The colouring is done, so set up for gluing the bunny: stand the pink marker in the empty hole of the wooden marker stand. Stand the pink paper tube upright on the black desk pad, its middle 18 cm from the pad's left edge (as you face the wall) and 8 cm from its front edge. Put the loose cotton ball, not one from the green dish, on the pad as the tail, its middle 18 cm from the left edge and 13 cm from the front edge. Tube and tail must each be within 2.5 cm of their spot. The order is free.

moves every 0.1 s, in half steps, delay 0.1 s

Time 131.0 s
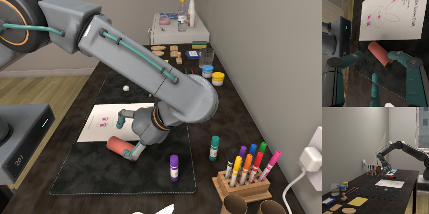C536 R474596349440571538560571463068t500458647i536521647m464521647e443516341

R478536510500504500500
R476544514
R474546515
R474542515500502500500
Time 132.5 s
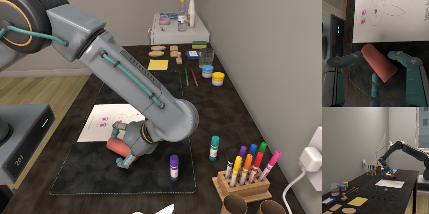C536 R467610354441571539559571461063t500461647i534520647m466520647e443517342

R500500500t500506500i496497500m505498500
Rt500506500i496497500m505498500
R499500502t500506500i495497500m505498500
Rt500506500i495498500m504497500
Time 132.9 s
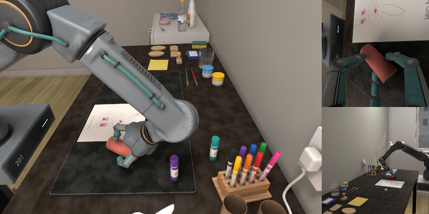C536 R467610354441571539559571461051t500468647i530517647m470517647e444517342

Rt500506500i499500500m500499500
R498498499t500502499i498499499m502499499
Rt500504498i493496498m507497498
Rm508496498
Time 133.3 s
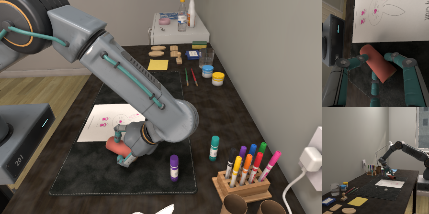C536 R467610354441571539559571461046t500472647i528516647m471516647e444517342

Rt500504499i493496498
Rt500504499
R497496500498500499500
R497480503497500497500i493498498m506498498
R495458509495502493500
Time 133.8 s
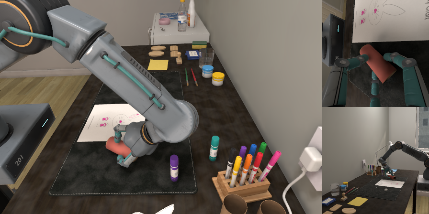C536 R467610354441571539559571461044t500473647i527515647m473515647e444517342

R492430522490504487500m507498498
R486416538484508482500
R480426561478510476500
R473448582473512473500
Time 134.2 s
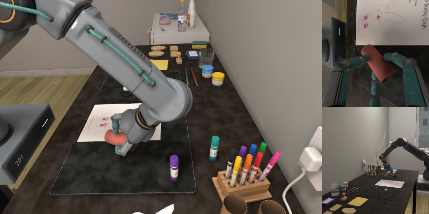C536 R466601357447576536563564456042t500475646i527515646m473515646e437506345

R470470598469512471500m507499498
R470484605468514470500t500501499i492498498
R468492606468514470500
R467494608468514470500i493499498
